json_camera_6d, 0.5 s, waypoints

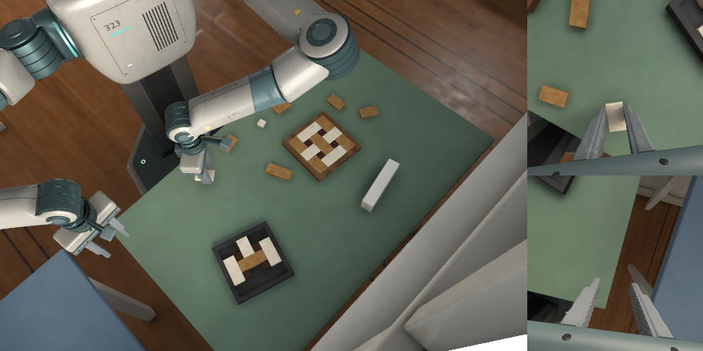R -352 157 1050, 9 42 90, -63 73 -28, 51. L -149 -5 1177, 9 42 90, -8 91 -41, 28. Base. Camera 1096, -8 -42 -90
{"right": {"position": [-0.352, 0.157, 1.050], "rotation": [0.773, 0.543, -0.328, -0.628, 0.726, -0.279], "gripper": 0.051}, "left": {"position": [-0.149, -0.005, 1.177], "rotation": [0.993, 0.037, -0.114, -0.081, 0.908, -0.412], "gripper": 0.028}, "base": [0.000, 0.000, 0.000]}

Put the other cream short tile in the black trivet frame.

{"right": {"position": [-0.352, 0.157, 1.050], "rotation": [0.773, 0.543, -0.328, -0.628, 0.726, -0.279], "gripper": 0.051}, "left": {"position": [-0.061, 0.142, 1.085], "rotation": [0.749, 0.570, -0.338, -0.657, 0.705, -0.268], "gripper": 0.023}, "base": [0.000, 0.000, 0.000]}
